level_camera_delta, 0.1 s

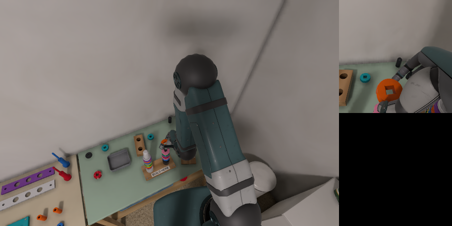R -20 783 427, -46 88 9, 19 0 98, 26, tips 15 18 124, 15 73 125, 7 45 62. Base. Camera 1033, 0 78 63, 100 0 0

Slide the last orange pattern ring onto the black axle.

R501512493500500500485t501512498i501489498m500500500 B500500500
